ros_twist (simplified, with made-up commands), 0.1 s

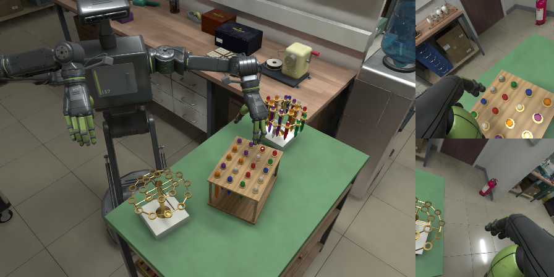R 487 -72 413, 0 0 -100, 100 0 0, 96, tips 15 -12 123, 21 106 124, 4 106 125, -13 107 122, -28 104 102. L 497 432 299, -1 -23 -97, -94 -34 9, 96, tips 15 12 123, 24 -105 124, 6 -106 125, -10 -40 66, -21 -39 60. Base. Camera 1297 84 1067, -71 18 -68, 25 97 0

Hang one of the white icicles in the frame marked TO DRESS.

right_twist: {linear: {x: 0.000, y: 0.000, z: 0.000}, angular: {x: 0.00, y: 0.00, z: 0.00}}
right_gripper: {position: 0.096}
right_thumb: {thumb_x: 0.000, thumb_y: 0.000, thumb_z: 0.000}
right_index: {index_x: 0.000, index_y: 0.000, index_z: 0.000}
right_middle: {middle_x: 0.000, middle_y: 0.000, middle_z: 0.000}
right_ring: {ring_x: 0.000, ring_y: 0.000, ring_z: 0.000}
right_little: {little_x: 0.000, little_y: 0.000, little_z: 0.000}
left_twist: {linear: {x: 0.073, y: -0.079, z: 0.042}, angular: {x: 0.31, y: -0.04, z: -0.08}}
left_gripper: {position: 0.096}
left_thumb: {thumb_x: 0.000, thumb_y: 0.000, thumb_z: 0.000}
left_index: {index_x: 0.000, index_y: 0.000, index_z: 0.000}
left_middle: {middle_x: 0.000, middle_y: 0.000, middle_z: 0.000}
left_ring: {ring_x: 0.000, ring_y: 0.000, ring_z: 0.000}
left_little: {little_x: 0.000, little_y: 0.000, little_z: 0.000}
cmd_vel: {linear: {x: 0.000, y: 0.000}, angular: {z: 0.00}}
